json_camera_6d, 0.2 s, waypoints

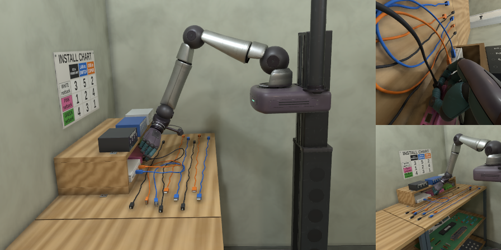R -184 148 1458, -53 84 10, 14 21 -97, 0, tips 22 36 106, 18 58 108, 7 45 63, -10 43 56, -22 42 51. Base. Camera 496, -5 -97 -22
{"arm": {"position": [-0.184, 0.148, 1.458], "rotation": [0.834, 0.503, 0.226, 0.138, 0.207, -0.969], "gripper": 0.000, "thumb": [0.022, 0.036, 0.106], "index": [0.018, 0.058, 0.108], "middle": [0.007, 0.045, 0.063], "ring": [-0.010, 0.043, 0.056], "little": [-0.022, 0.042, 0.051]}, "base": [0.000, 0.000, 0.000]}

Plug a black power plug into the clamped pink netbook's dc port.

{"arm": {"position": [-0.189, 0.147, 1.458], "rotation": [0.836, 0.506, 0.212, 0.120, 0.208, -0.971], "gripper": 0.000, "thumb": [0.022, 0.063, 0.085], "index": [0.025, 0.031, 0.086], "middle": [0.007, 0.045, 0.063], "ring": [-0.010, 0.044, 0.056], "little": [-0.021, 0.041, 0.051]}, "base": [0.000, 0.000, 0.000]}
